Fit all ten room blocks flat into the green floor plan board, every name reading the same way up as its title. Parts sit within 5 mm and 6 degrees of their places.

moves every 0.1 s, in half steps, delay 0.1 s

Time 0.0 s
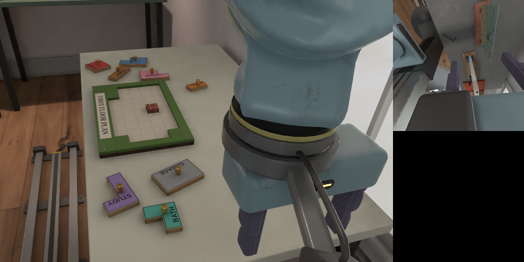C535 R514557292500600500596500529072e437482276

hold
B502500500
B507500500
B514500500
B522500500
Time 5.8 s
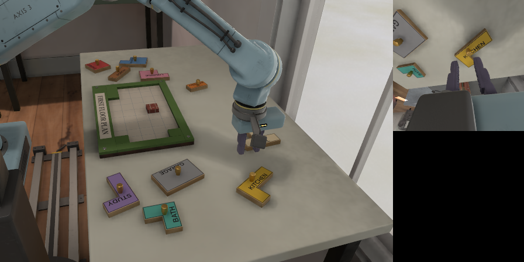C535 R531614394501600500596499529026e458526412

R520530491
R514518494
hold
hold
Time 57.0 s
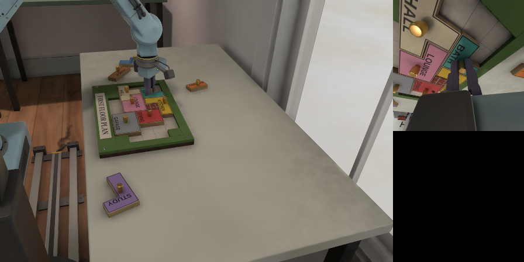C535 R467628487501600501547499588012e421514460

hold
hold
hold
R500494498
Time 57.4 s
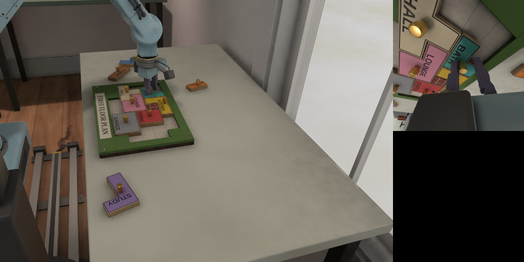C535 R467628487501600501547499588026e421514460

R498486498
R498474500
R496462502e478480495
R490462510
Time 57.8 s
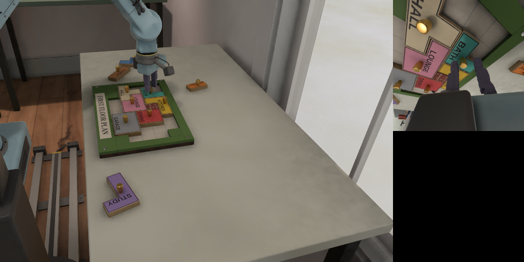C535 R467624486501600501547499588026e420512459

R479470525
R467484541
R454494558
R444500568
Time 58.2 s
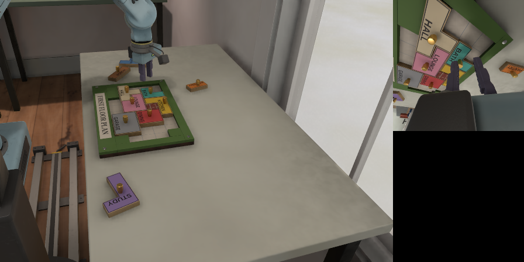C535 R461618493501600501547499588026e414509460

R441500574
R437500576
R437502576
R439506574e453522538
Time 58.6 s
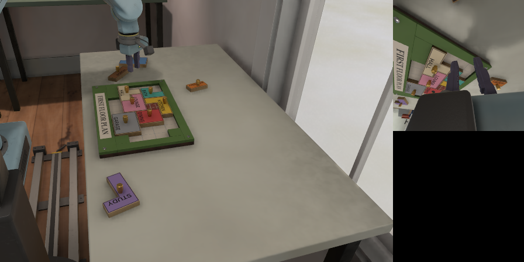C535 R448618510501600501547499588026e405511467

R439510576
R443516572
R452518560
R464518543
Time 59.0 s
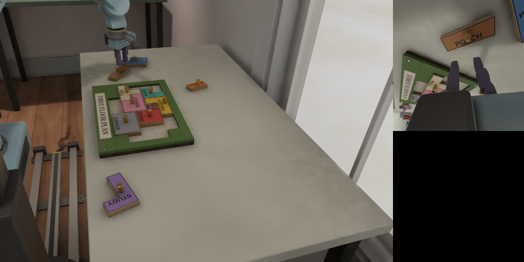C535 R436621526501600501547499588026e396517476

R473512529
R487506516
hold
hold
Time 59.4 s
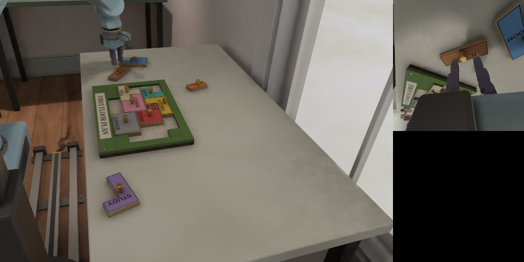C535 R431623532501600501547499588026e393521479

hold
hold
R500512498
R500524498
R502532500
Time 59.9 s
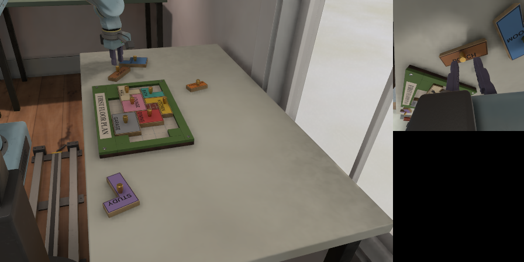C535 R431624531501600501547499588026e393521480

R502532502500502500474
R502524504
R500512504
hold
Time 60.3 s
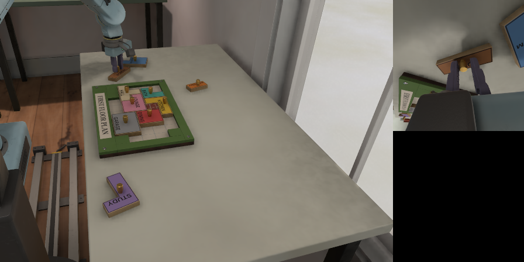C535 R431630532501600501547499588015e394525482

R500502500
hold
hold
hold
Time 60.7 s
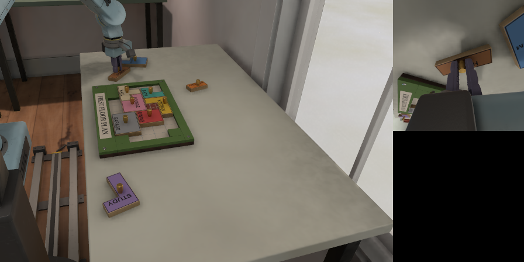C535 R432630532501600501547499588012e394525482

hold
R500488498500504500500
R502470496500510500500
R502446492500520500500
R504436488500528500500e475464481
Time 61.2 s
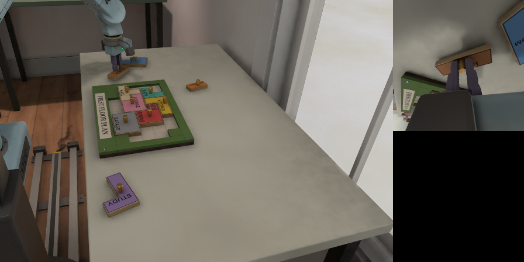C535 R432627532501600501551499586012e394524481

R505442484500532500500
R505458478500536500500
R507478472500538500500
R507490470500538500500
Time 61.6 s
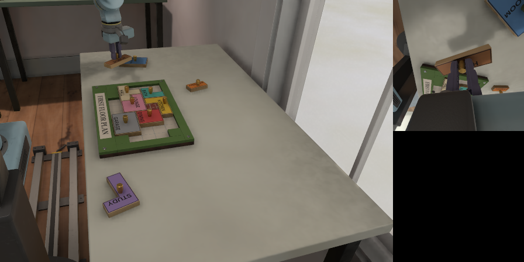C535 R433616528501600501570498571012e389516477

R509500468498538500500
R509500464498538500500
R509500464500538500500
R509500464500538500500
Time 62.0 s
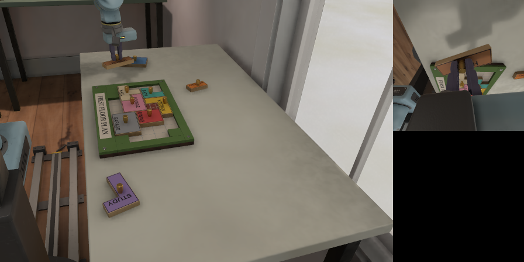C535 R434615521501600501588499548012e387514475

R509500464500536500500
R509500464500536500500
R509500462500538500500e486494497
R509500462498538500500e486496497
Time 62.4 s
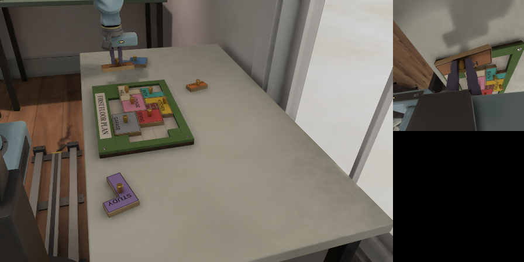C535 R436615512501600501598499521012e386511473

R507500464498538500500e490494496
R509500464500538500500e494494494
R509500464500536500500
R509500462500538500500
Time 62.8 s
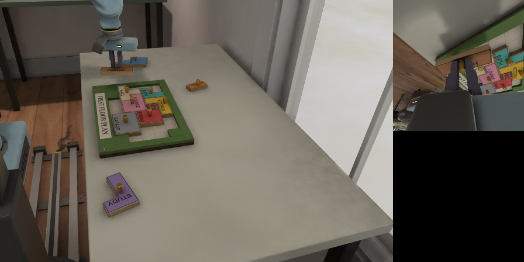C535 R438615504501600501600499492012e384510472

R509500462500538500500
R509500464500538500500
R509498464498536500500
R509500464498536500500
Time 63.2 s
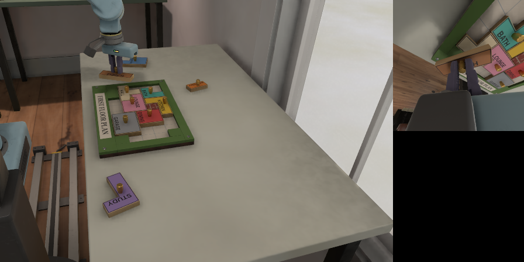C535 R439615496501600500593499464012e383509471

R509500462500538500500
R509500464500538500500
R509500464500538500500e494502504
R509500464500538500500
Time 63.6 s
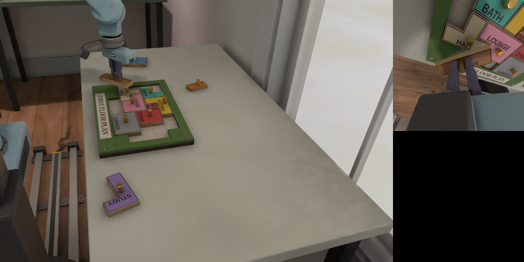C535 R441615488501600500579499439012e383508470

R509500464500538500500
R507500464500536500500
R507502466498536500500
R507504468498538500500
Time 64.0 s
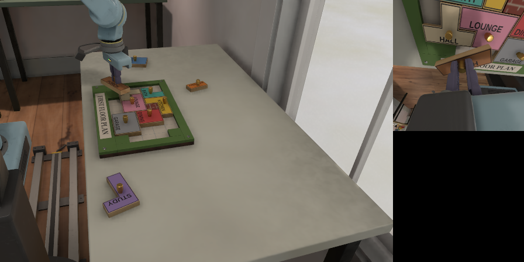C535 R443615479501600500558499419012e382508471

R507512470500538500500
R505520474500538500500
R503528482500534500500
R503532486500530500500
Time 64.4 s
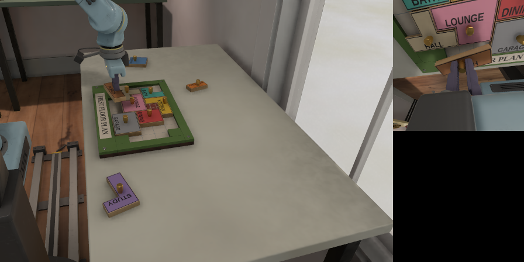C535 R444617473501600499532499405012e384511473

R504524490500522500500
R502516494500514500500
hold
hold
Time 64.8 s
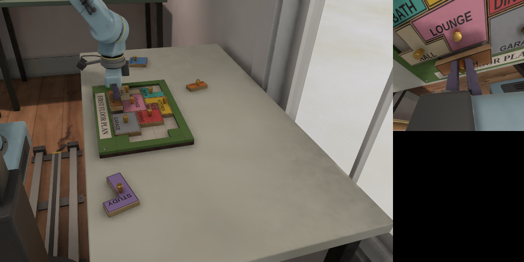C535 R445623470501600499515499401012e386515476

hold
R500506500
R500514498500502500500
R502512498
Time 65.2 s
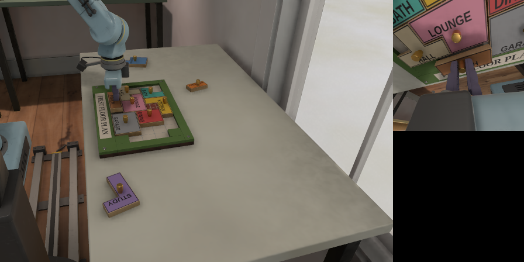C535 R444624470501600499515499401012e386515476

R504508498500500500500e504510508
R504508498
R502510498
R500510500
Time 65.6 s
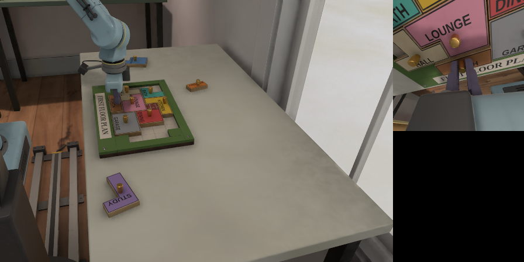C535 R445626470501600499514499401012e387517478

R498510502
hold
hold
R498502502500500500514
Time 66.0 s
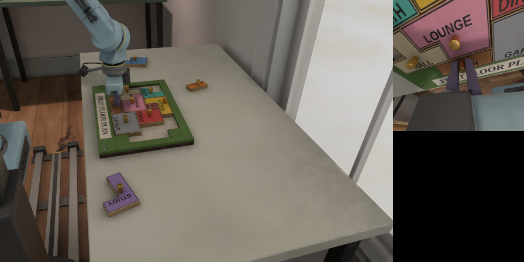C535 R445628470501600499514499401012e388518479

hold
R500502500
hold
R500498500
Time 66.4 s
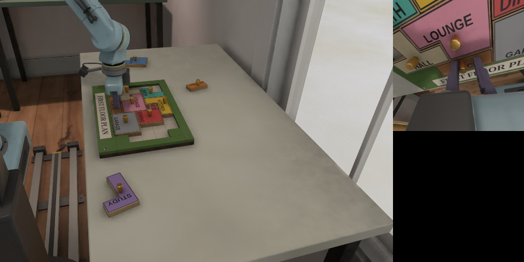C535 R445628470501600499514499401026e388518479

R500490502
R500480502
R500468504
R500460508
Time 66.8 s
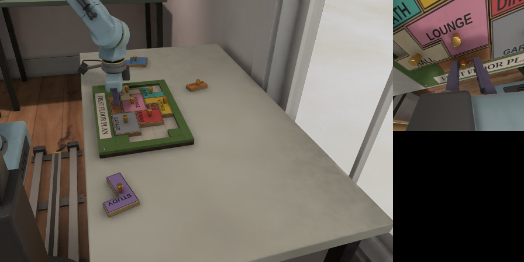C535 R445625471501600499514499401026e387517478

R501466522
R499478542
R498490566500502500500
R497498582500504500500e473532527
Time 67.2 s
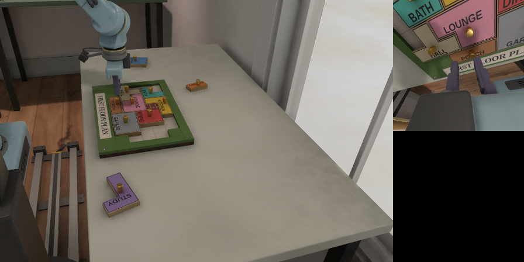C535 R445618477501600499514499401026e382514476

R497500594e473540533
R499500598500502500500
R500500600500504500500
R498502600500504500500
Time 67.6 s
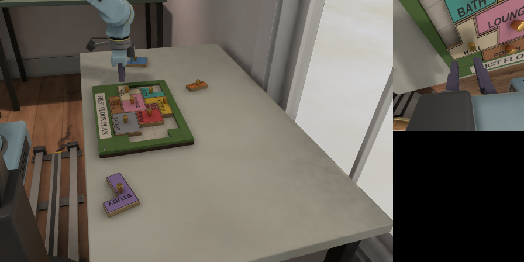C535 R445618498501600499511499401026e377522483

R498500600502504500500
R498500600502504500500
R498500600e505550526
R498502600500502500500e509554526
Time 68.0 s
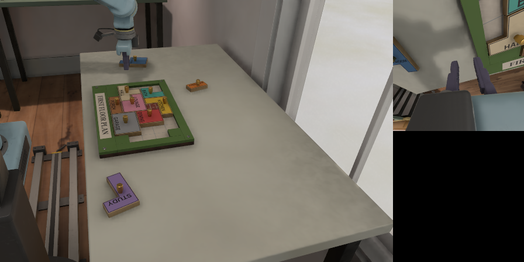C535 R445618520501600499509499400026e377531488

R498502600502504500500e519554523
R500502600502504500500e527558523
R499508596502504500500
R499512594
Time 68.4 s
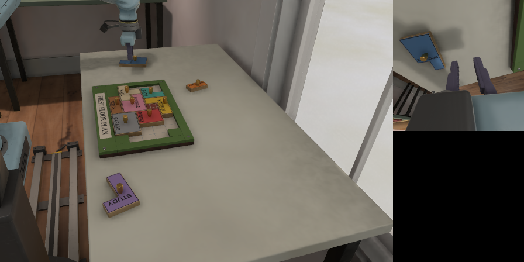C535 R444618542501600499506499400026e381544494

R499518586502502500500
R501520574
R500516552500502500500
R501510530
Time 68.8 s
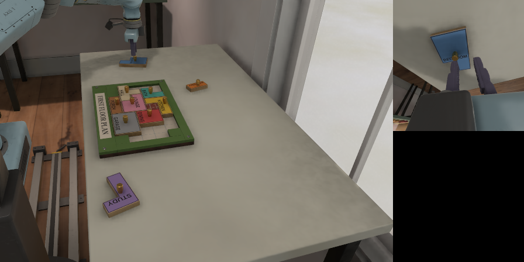C535 R444622560501600499504499400026e392559497

R501504516
hold
hold
hold
hold
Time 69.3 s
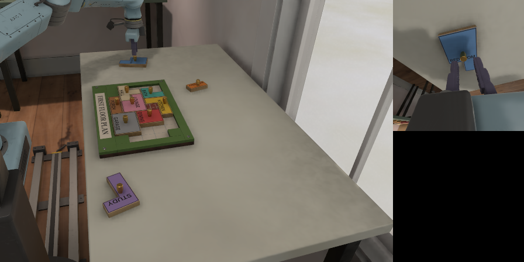C535 R444623562501600499504499400026e397564497

R500512500502500500500
R500524498
R500532498
R500532498500500502474
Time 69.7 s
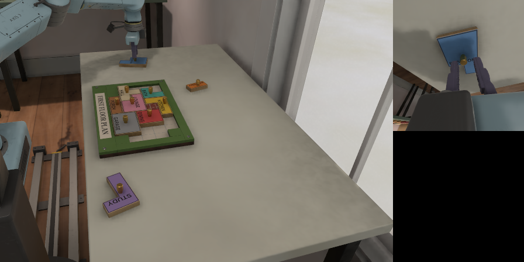C535 R444626562501600500504500400026e396564497

R502524498
R502510498
R500502498
hold
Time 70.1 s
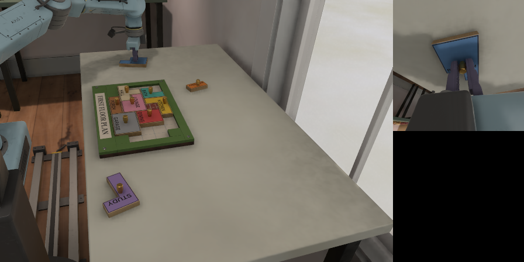C535 R444631562500600500504500400013e396567497

hold
hold
hold
R502488494
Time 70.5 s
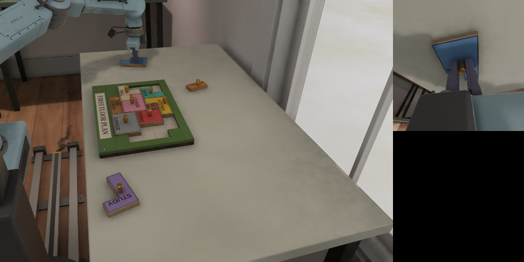C535 R444631562500600500504500400012e396567497

R503470486
R507448472500498500500
R511434460500496500500
R514430445500496500500e470428487
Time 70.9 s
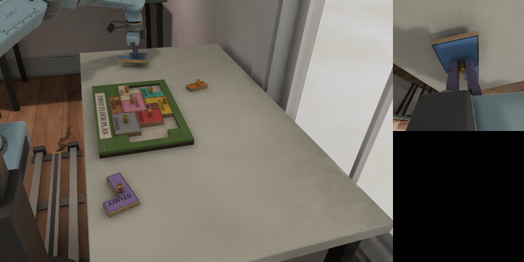C535 R446623557500600500505500400012e393560497

R518436433500496500500
R521456417498494500500
R525476407498494500500
R525492403498494500500
